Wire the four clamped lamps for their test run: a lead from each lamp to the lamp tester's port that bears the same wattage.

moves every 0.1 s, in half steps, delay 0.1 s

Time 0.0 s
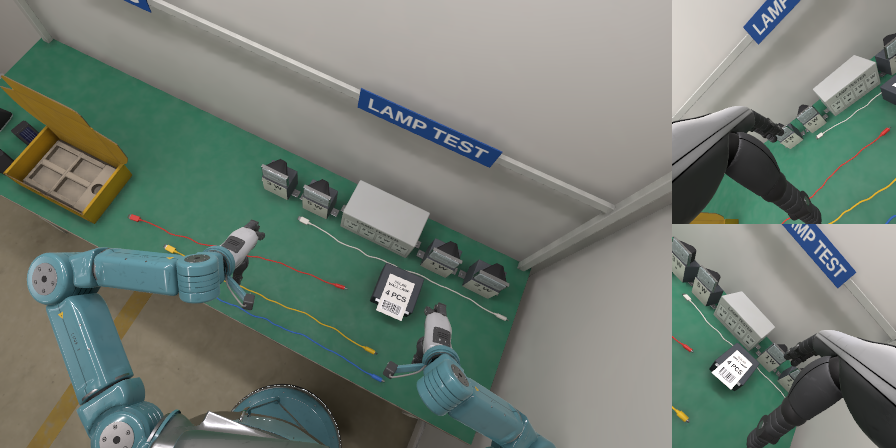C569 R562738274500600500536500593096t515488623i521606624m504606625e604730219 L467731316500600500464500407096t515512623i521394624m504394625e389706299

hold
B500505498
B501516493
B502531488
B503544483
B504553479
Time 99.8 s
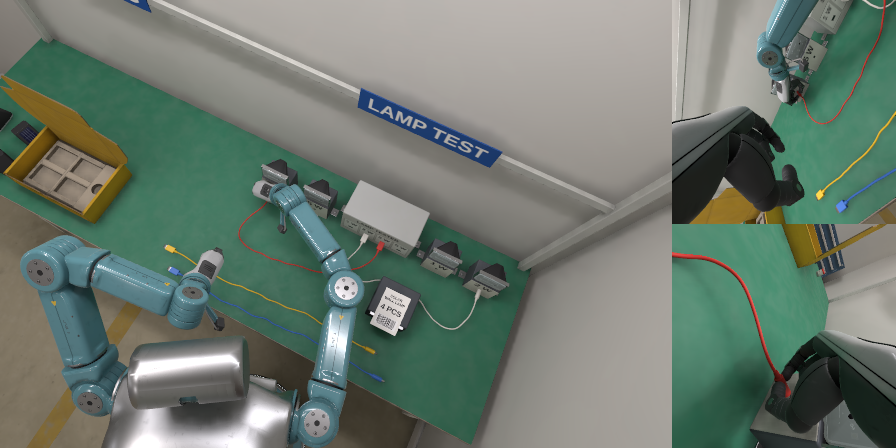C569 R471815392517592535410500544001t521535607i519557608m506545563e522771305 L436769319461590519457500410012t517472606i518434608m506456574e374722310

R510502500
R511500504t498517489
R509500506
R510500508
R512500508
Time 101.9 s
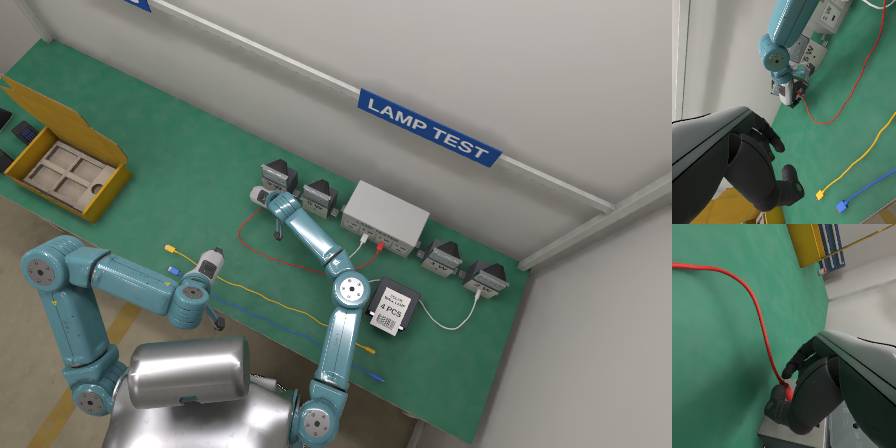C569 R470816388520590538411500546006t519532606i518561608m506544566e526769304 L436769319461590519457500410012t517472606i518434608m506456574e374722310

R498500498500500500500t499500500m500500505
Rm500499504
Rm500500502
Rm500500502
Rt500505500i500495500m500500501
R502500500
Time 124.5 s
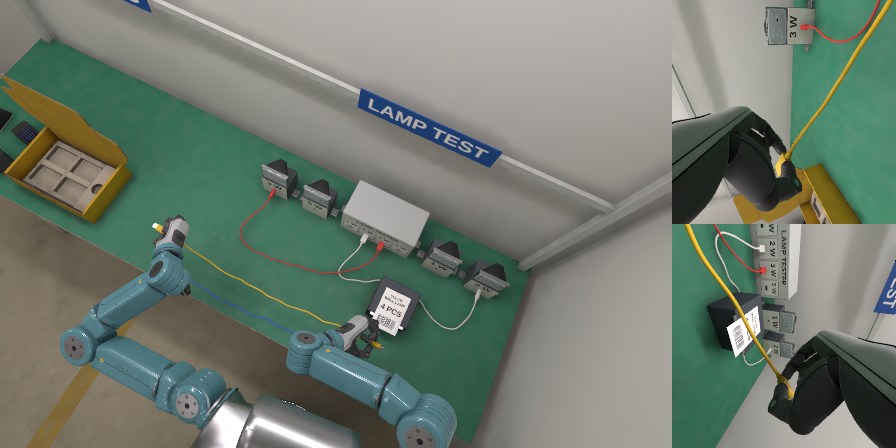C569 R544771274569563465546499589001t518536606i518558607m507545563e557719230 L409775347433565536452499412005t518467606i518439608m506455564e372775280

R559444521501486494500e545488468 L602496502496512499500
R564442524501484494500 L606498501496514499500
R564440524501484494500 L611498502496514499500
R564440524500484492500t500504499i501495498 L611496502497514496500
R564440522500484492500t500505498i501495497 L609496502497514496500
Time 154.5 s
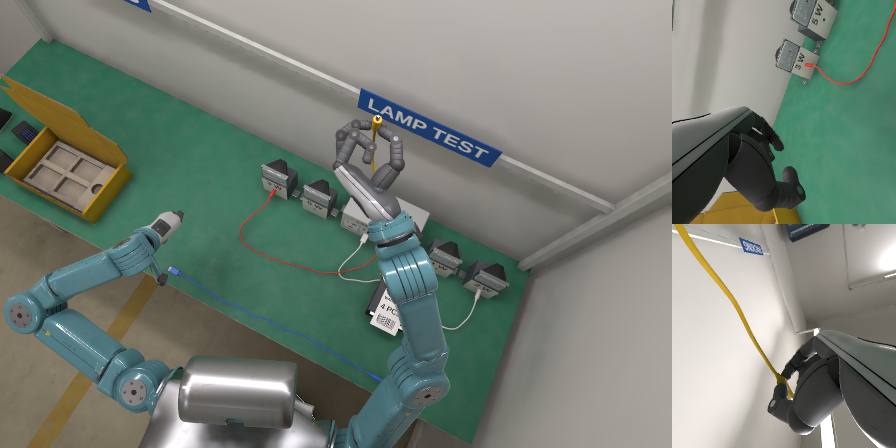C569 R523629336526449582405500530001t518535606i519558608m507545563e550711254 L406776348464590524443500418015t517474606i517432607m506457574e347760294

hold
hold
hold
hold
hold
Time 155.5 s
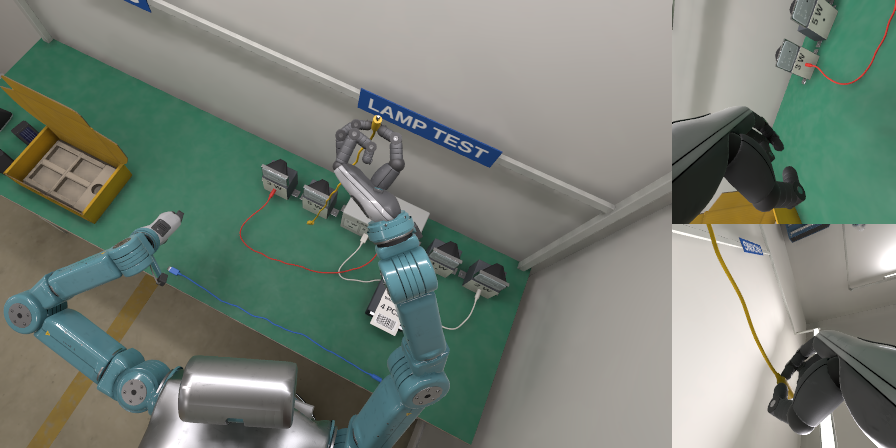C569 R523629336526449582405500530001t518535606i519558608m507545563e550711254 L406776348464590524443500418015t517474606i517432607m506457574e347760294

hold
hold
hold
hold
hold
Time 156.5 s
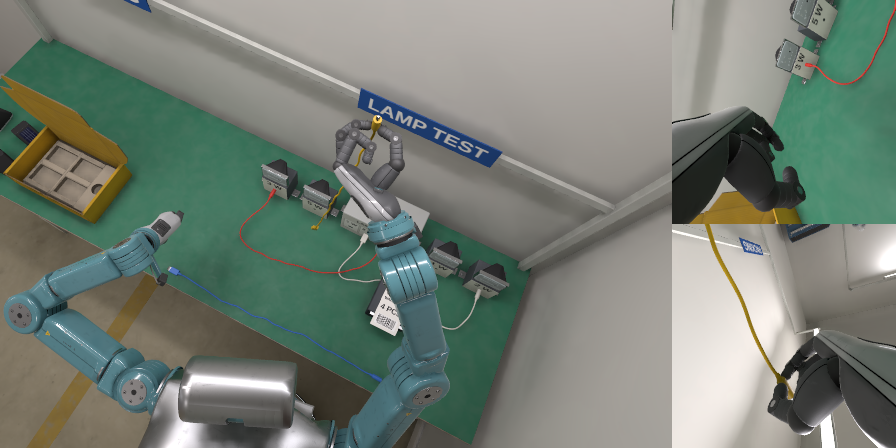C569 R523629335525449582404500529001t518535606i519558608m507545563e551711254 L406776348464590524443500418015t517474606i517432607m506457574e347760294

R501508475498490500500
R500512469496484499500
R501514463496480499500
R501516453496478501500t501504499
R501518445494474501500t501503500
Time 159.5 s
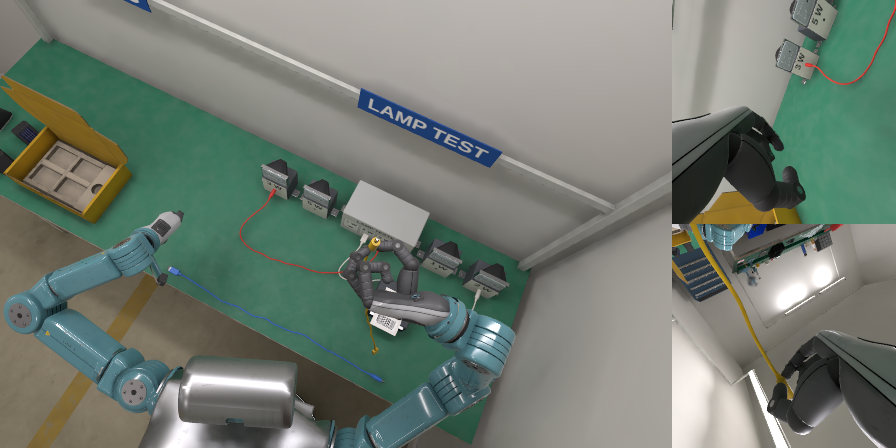C569 R521644296466463587407500464001t519535606i519558607m507545563e574726250 L406776348464590524443500418015t517474606i517432607m506457574e347760294

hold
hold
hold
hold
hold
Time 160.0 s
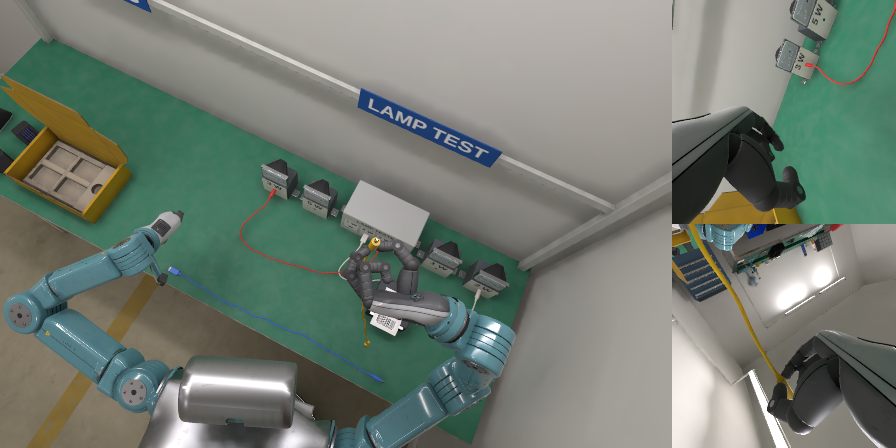C569 R521644296466463587407500464001t519535606i519558607m507545563e574726250 L406776348464590524443500418015t517474606i517432607m506457574e347760294

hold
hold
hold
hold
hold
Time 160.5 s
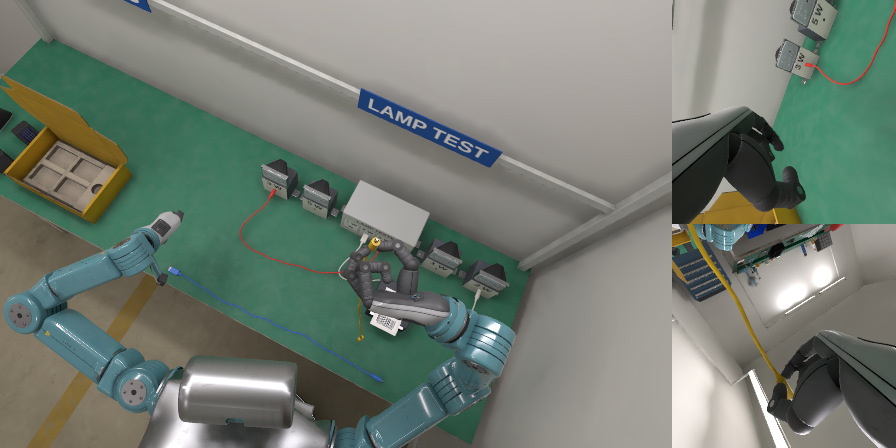C569 R521644296466463587407500464001t519535606i519558607m507545563e574726250 L406776348464590524443500418015t517474606i517432607m506457574e347760294

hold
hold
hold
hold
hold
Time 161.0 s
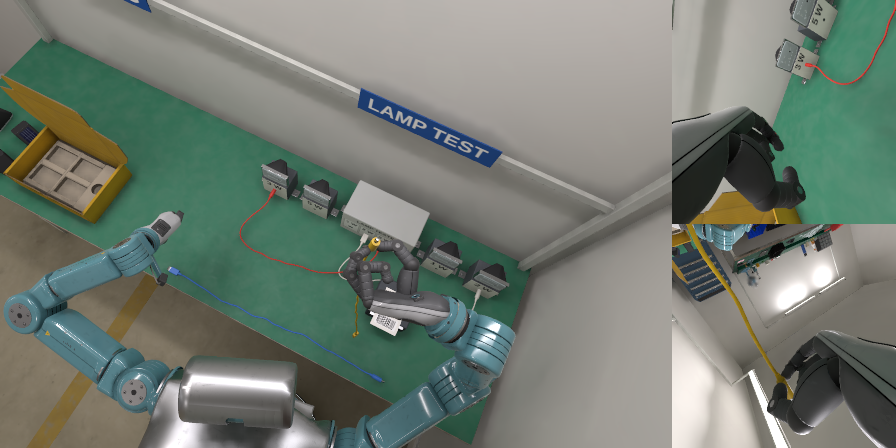C569 R521644296466463587407500464001t519535606i519558607m507545563e574726250 L406776348464590524443500418015t517474606i517432607m506457574e347760294

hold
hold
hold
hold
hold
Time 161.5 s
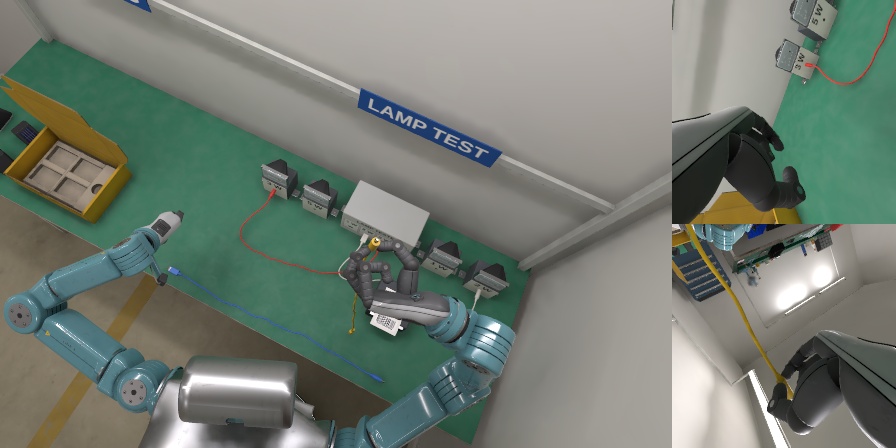C569 R521644296466463587407500464001t519535606i519558607m507545563e574726250 L406776348464590524443500418015t517474606i517432607m506457574e347760294

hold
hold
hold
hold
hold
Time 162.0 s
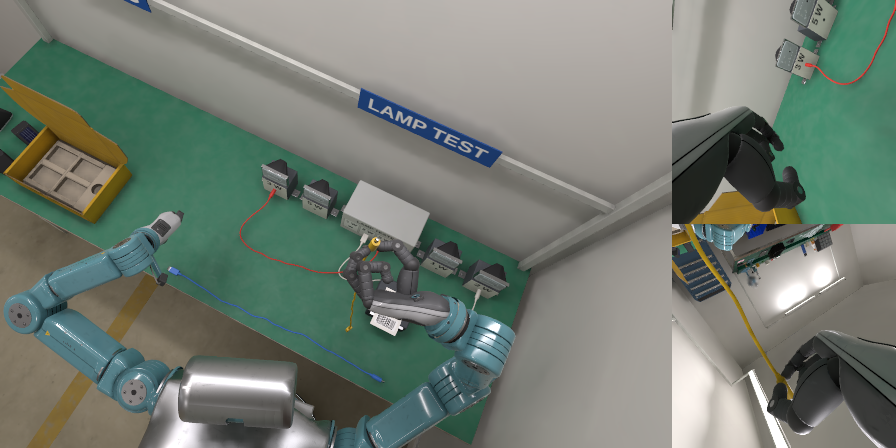C569 R521644296466463587407500464001t519535606i519558607m507545563e574726250 L406776348464590524443500418015t517474606i517432607m506457574e347760294

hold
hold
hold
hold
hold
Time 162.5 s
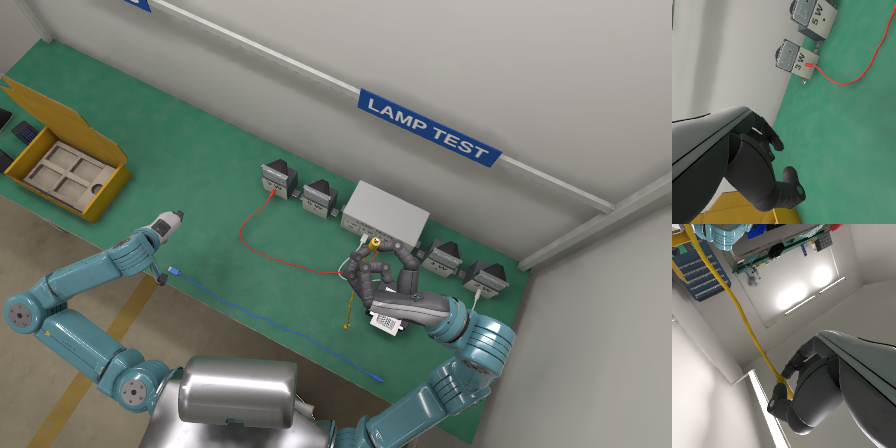C569 R521644296466463587407500464001t519535606i519558607m507545563e574726250 L406776348464590524443500418015t517474606i517432607m506457574e347760294

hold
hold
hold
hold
Rt499504498m500500501
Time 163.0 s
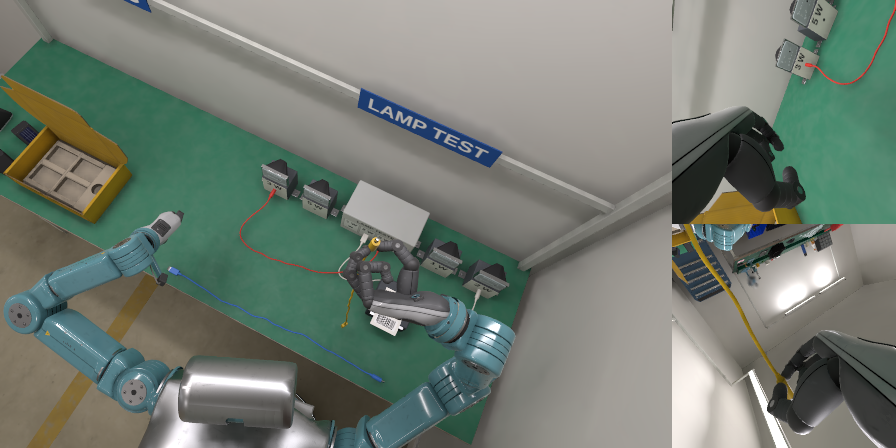C569 R521644296466463587407500464001t519535606i519558607m507545563e574726250 L406776348464590524443500418015t517474606i517432607m506457574e347760294

hold
hold
hold
hold
hold
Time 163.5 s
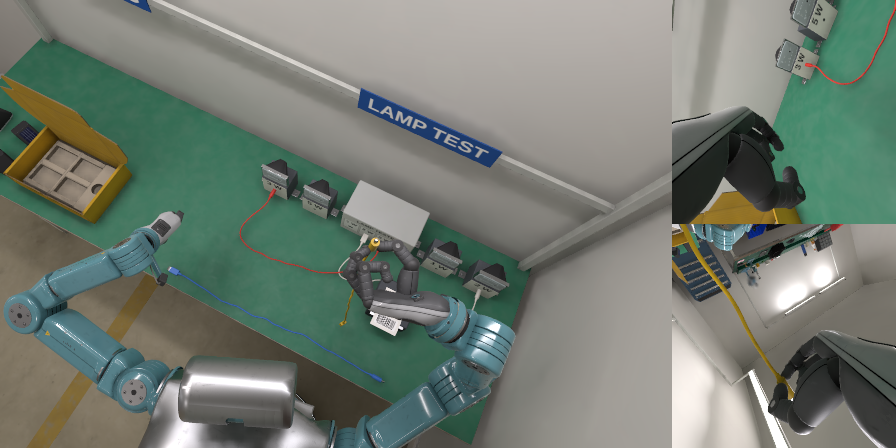C569 R521644296466463587407500464001t518535606i519558607m507545564e574726250 L406776348464590524443500418015t517474606i517432607m506457574e347760294

hold
hold
hold
hold
hold
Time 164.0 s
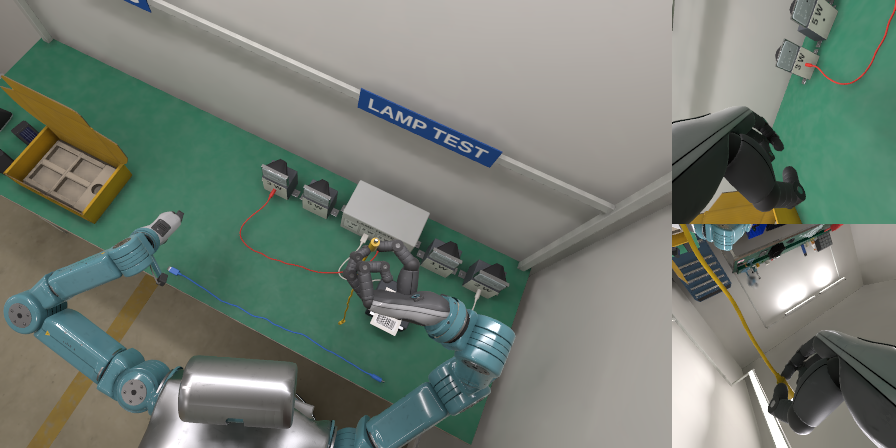C569 R521644296466463587407500464001t518535606i519558607m507545564e574726250 L406776348464590524443500418015t517474606i517432607m506457574e347760294

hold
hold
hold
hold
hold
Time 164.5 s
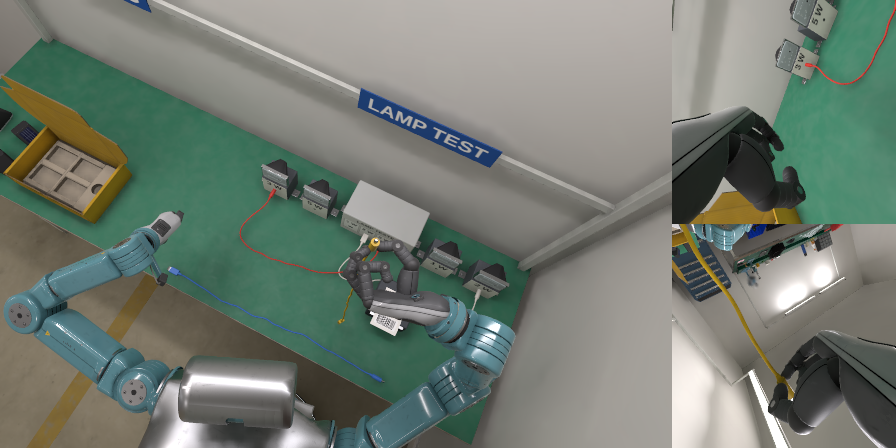C569 R521644296466463587407500464001t518535606i519558607m507545564e574726250 L406776348464590524443500418015t517474606i517432607m506457574e347760294

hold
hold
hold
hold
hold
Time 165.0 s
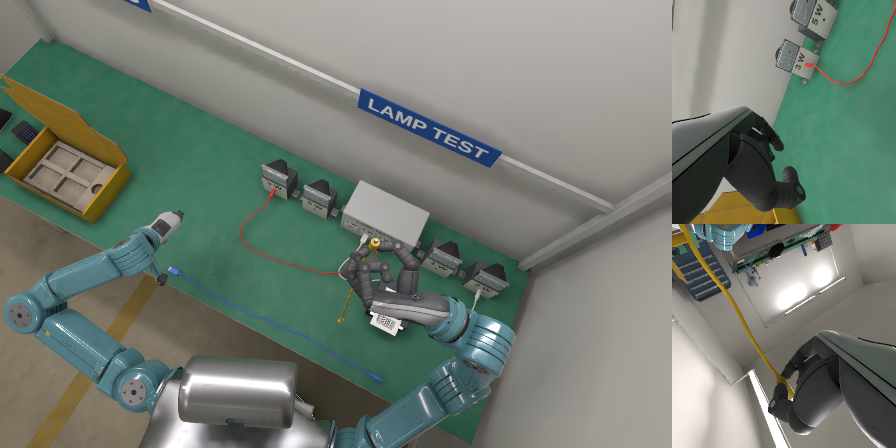C569 R521644296466463587407500464001t518535606i519558607m507545564e574726250 L406776348464590524443500418015t517474606i517432607m506457574e347760294

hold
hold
R500508500
R498518500
R498528500498500500500
R498536500498500498500
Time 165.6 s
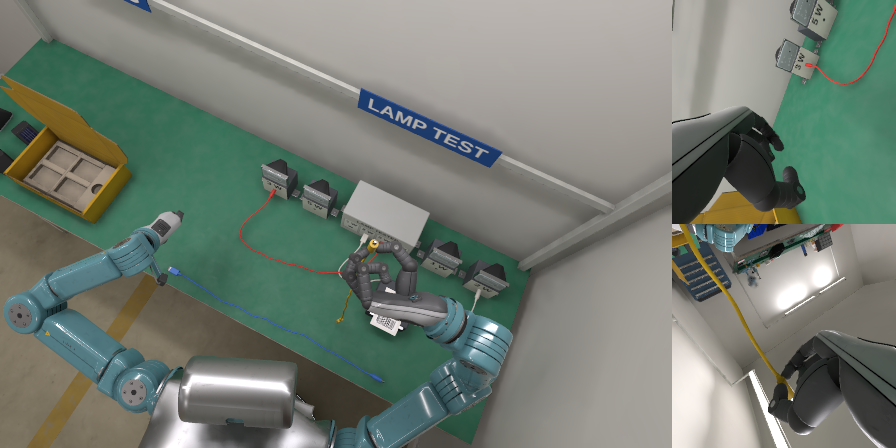C569 R521646296466463587407500464001t518535606i519558607m507545564e575728250 L406776348464590524443500418015t517474606i517432607m506457574e347760294

R498538500498500498500e523526493
R496538503e521524494
R493534506496500499500e517520492
R487534509493500497500
R484532509493498497500
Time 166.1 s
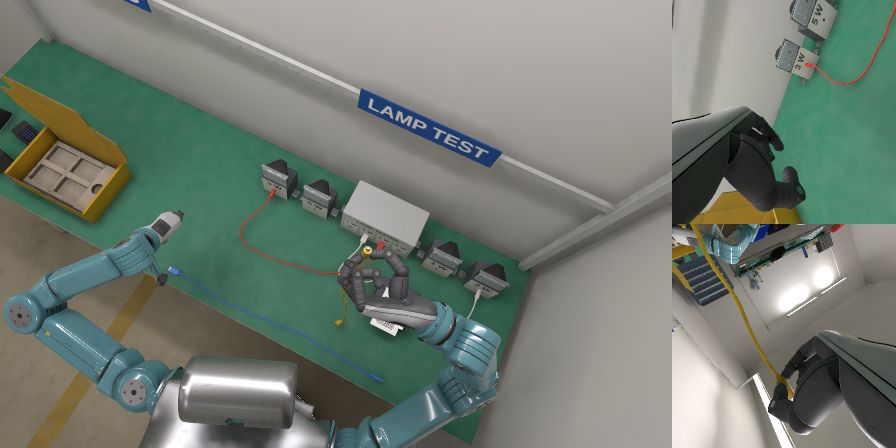C569 R519657297466466588407500464001t518535606i519558607m507545564e581735249 L406777348464590524443500418015t517474606i517432607m506457574e347760294

R482530510493498495500
R480528512491500496500
R478528513491500496500
R480528512491500498500
R480528514491500498500
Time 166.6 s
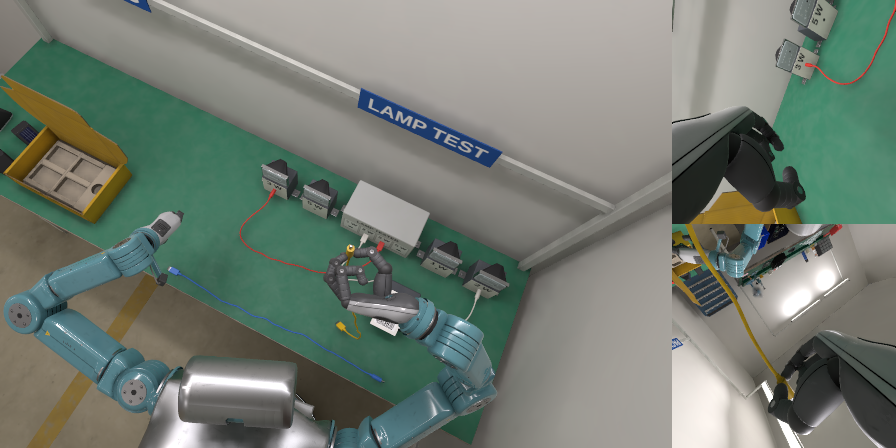C569 R514665300465474590407500464001t518535606i519558607m507545564e582737250 L406776348464590524443500418015t517474606i517432607m506457574e347760294

R480528512493500497500
R478528513493500495500
R480528512491500496500
R478528513491500496500
R475532515489500496500
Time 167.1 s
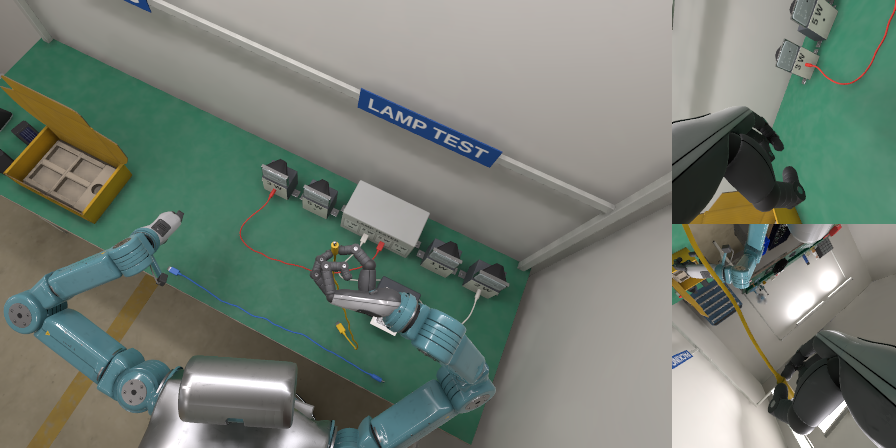C569 R508672304464482592407500464001t518535606i519558607m507545564e581738251 L406776348464590524443500418015t517474606i517432607m506457574e347760294

R468538521485500495500e496494501
R457552531480500494500
R448562537478502490500
R443570542476502491500
R444570544474504491500
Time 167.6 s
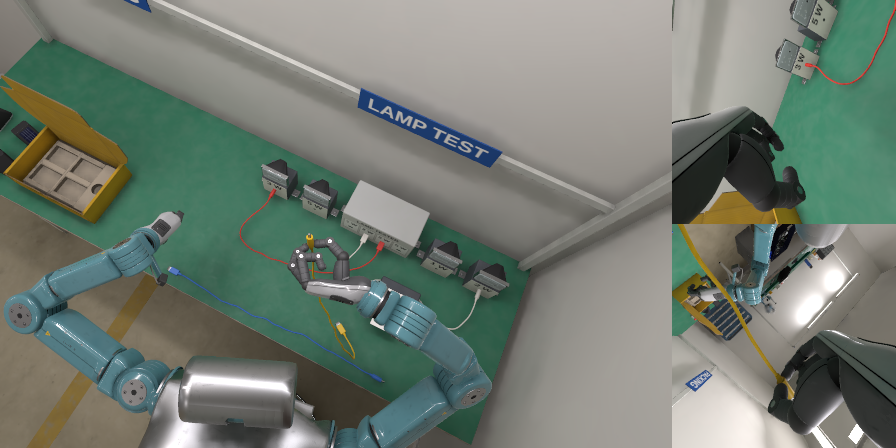C569 R498685311465498594406500465001t518535606i519558607m507545564e579737253 L406776348464590524443500418015t517474606i517432607m506457574e347760294

R446572548474508493500
R447572550476512495500e477486517
R449574551478514494500e475482515
R454572552478514494500t501504498e469480519
R454574556479516496500t501505498m500500499
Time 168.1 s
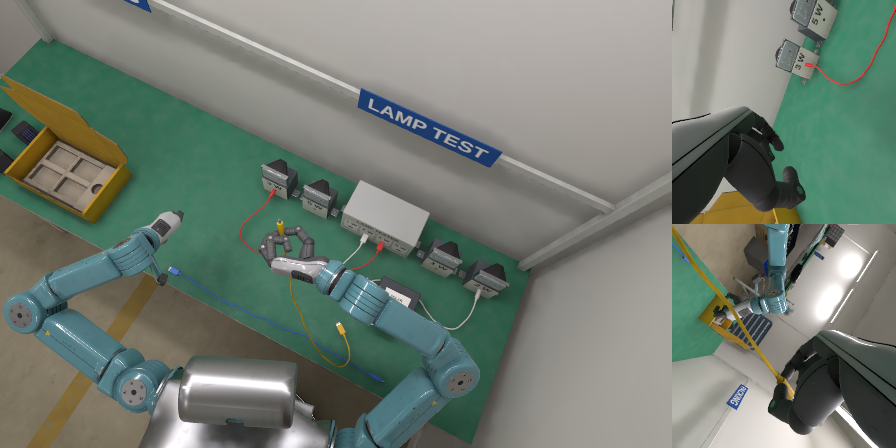C569 R485705324474521594404499474001t518535606i519558607m507545564e573734259 L406776348464590524443500418015t517474606i517432607m506457574e347760294

R457572558479518496500t500504498
R457574558481520496500t500505498
R459574557481520496500t501506497i501495497
R463576559479522498500t501507497i501494497
R473580557475522499500i501493496e451498530
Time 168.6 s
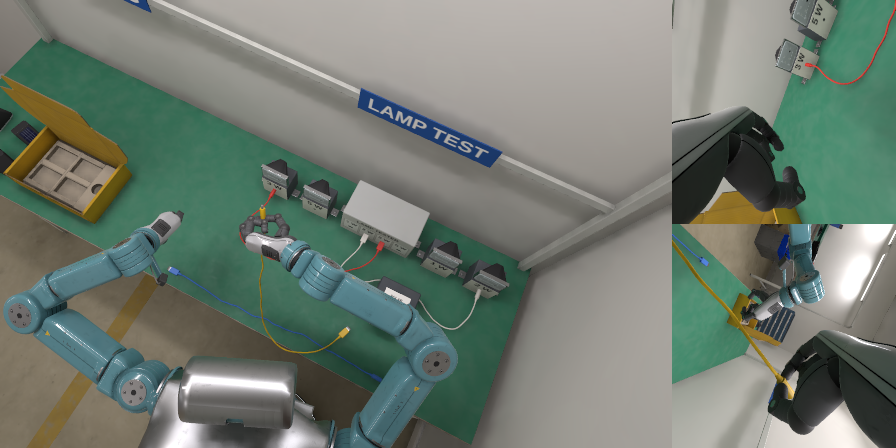C569 R473728341493541591400498493001t518535606i519558607m507545563e559730268 L406776348464590524443500418015t517474606i517432607m506457574e347760294

R486580554474522501500t500508496i501492496e458500525
R500578549474524501500t500507497i501494497e468506521
R515574544474524503500t501508496i502493496
R526572540473522506500t501507497
R540570535473522506500t500504498i500496497
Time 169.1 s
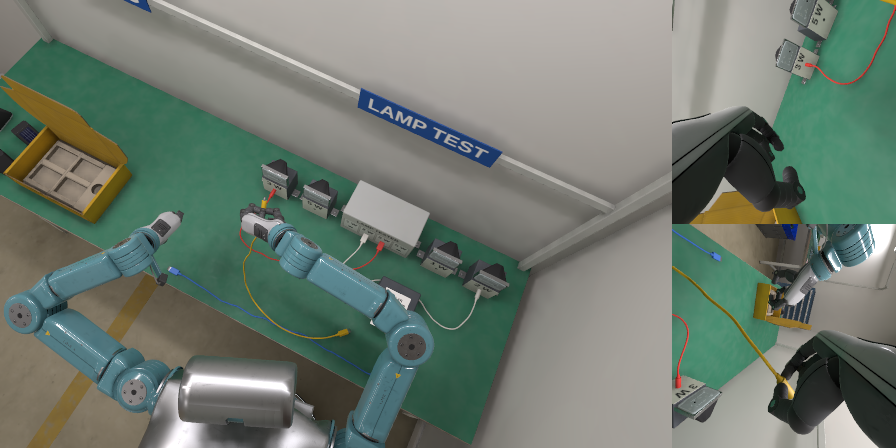C569 R475749354510562578401497515000t518536606i519558608m507545563e552733274 L406776348464590524443500418015t517474606i517432607m506457574e347761294

R545568532473522506500t500503499i500497498
R549566529473522506500
R551566528473520508500
R551566530473522508500e502524510
R551564530473522506500
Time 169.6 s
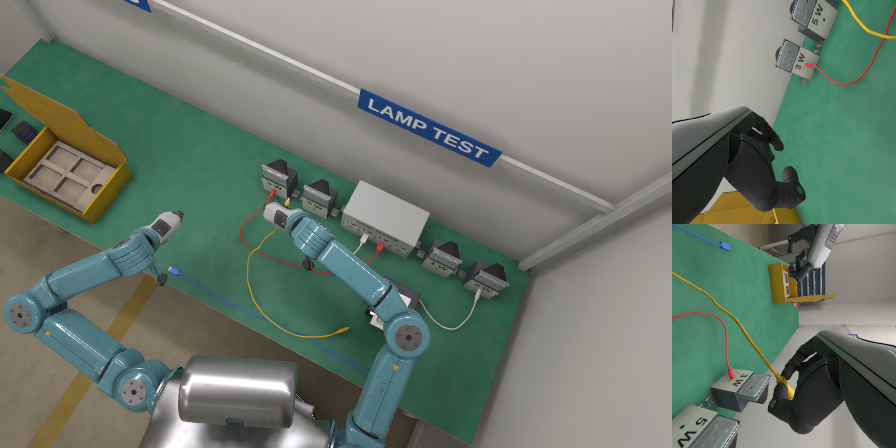C569 R488768361518580557406497534001t518536606i519558607m507545563e553741278 L406776348464590524443500418015t517474606i517432607m506457574e347760294

R544556524476518505500
R535546519480514504500
R526532515488510502500
R514518509492506502500
R507508503
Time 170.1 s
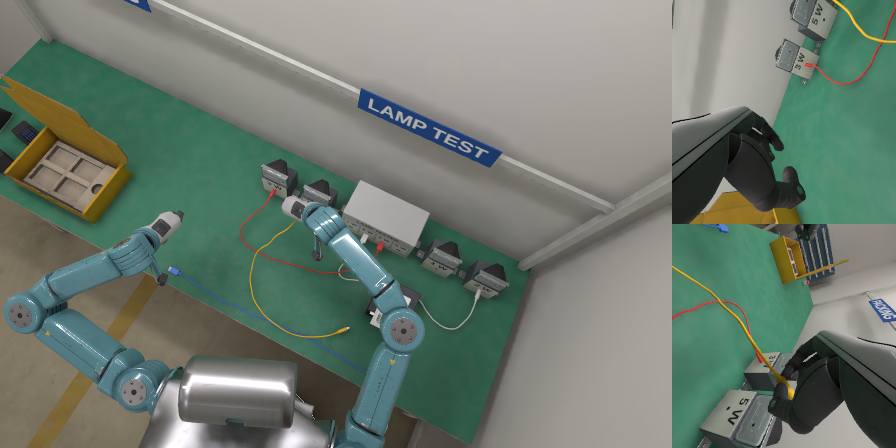C569 R497779365521588542411500545001t518536606i519558607m507545563e551746280 L406776348464590524443500418015t517474606i517432607m506457574e347760294

hold
R500500500
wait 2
R503518504498500502500
R504538507495500503500
R507560513491498504500
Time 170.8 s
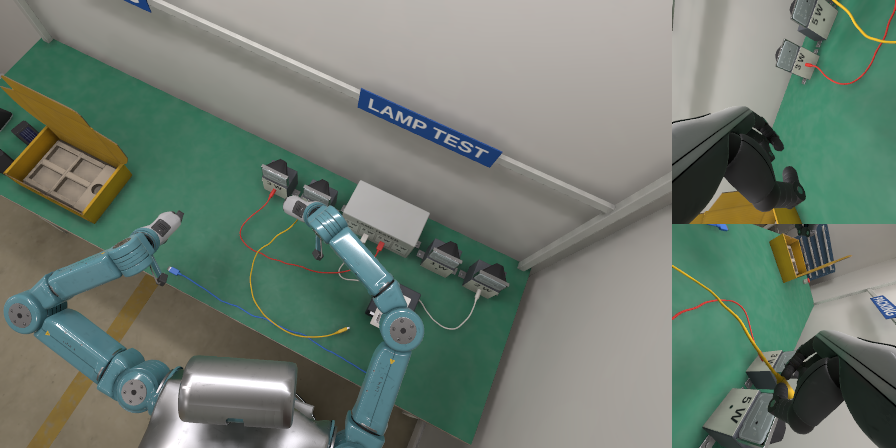C569 R497781365521589540411500546001t518536606i519558607m507545563e552749281 L406776348464590524443500418015t517474606i517432607m506457574e347760294

R507570515489496504500
R507570515489496506500e492538512
R506558511491498506500
R506536507
R503520504496500501500
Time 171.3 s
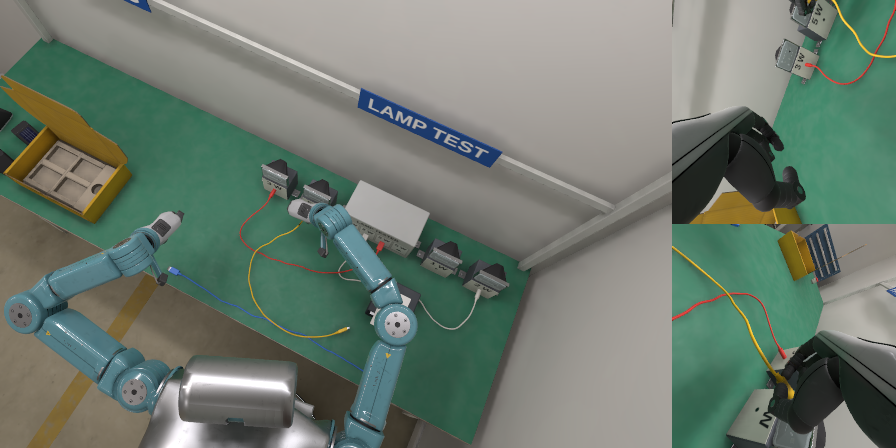C569 R499798369516593533410500544001t518536606i519558607m507545563e550758284 L406776348464590524443500418015t517474606i517432607m506457574e347761294

R500508502
hold
hold
hold
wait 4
R502516500
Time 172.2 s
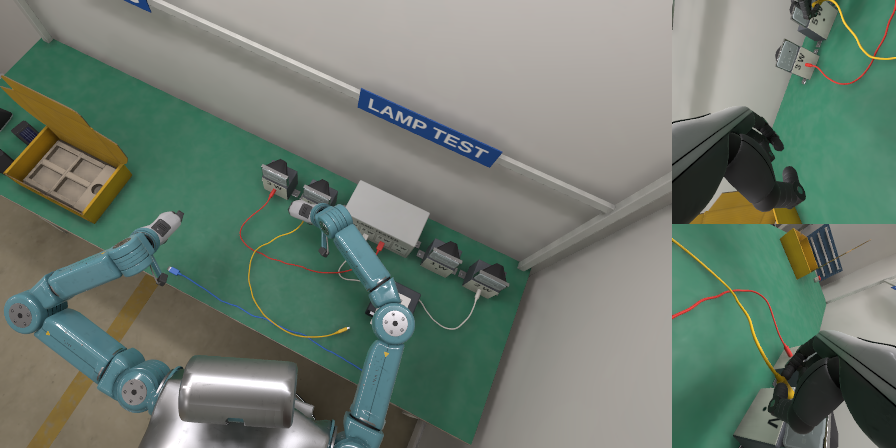C569 R499800369516594531410501544001t518536606i519558607m507545563e549758284 L406776348464590524443500418015t517474606i517432607m506457574e347761294

R502536502
R503556505
R504564507
R506558511
R509544513
